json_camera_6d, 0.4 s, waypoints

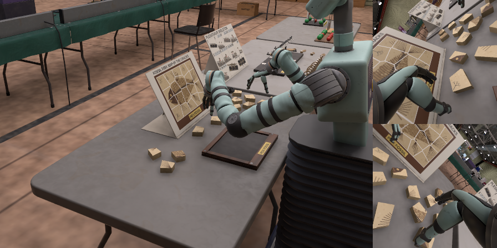R 351 -171 1893, -2 90 44, -84 -25 48, 81, tips 13 -10 103, 18 89 104, 3 90 105. L 101 -64 1731, -2 90 44, 25 43 -87, 63, tips 13 -2 105, 17 -77 105, 3 -77 106. Base. Camera 771, 2 -90 -44
{"right": {"position": [0.351, -0.171, 1.893], "rotation": [-0.541, 0.357, -0.762, -0.841, -0.253, 0.478], "gripper": 0.081, "thumb": [0.013, -0.010, 0.103], "index": [0.018, 0.089, 0.104], "middle": [0.003, 0.090, 0.105]}, "left": {"position": [0.101, -0.064, 1.731], "rotation": [0.969, -0.088, 0.231, 0.246, 0.428, -0.870], "gripper": 0.063, "thumb": [0.013, -0.002, 0.105], "index": [0.017, -0.077, 0.105], "middle": [0.003, -0.077, 0.106]}, "base": [0.000, 0.000, 0.000]}

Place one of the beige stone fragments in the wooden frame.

{"right": {"position": [0.352, -0.171, 1.894], "rotation": [-0.540, 0.357, -0.762, -0.841, -0.253, 0.478], "gripper": 0.081, "thumb": [0.013, -0.010, 0.103], "index": [0.018, 0.089, 0.104], "middle": [0.003, 0.090, 0.105]}, "left": {"position": [0.142, -0.053, 1.763], "rotation": [1.000, 0.011, 0.014, 0.008, 0.437, -0.899], "gripper": 0.066, "thumb": [0.013, 0.000, 0.105], "index": [0.017, -0.079, 0.105], "middle": [0.003, -0.079, 0.106]}, "base": [0.000, 0.000, 0.000]}
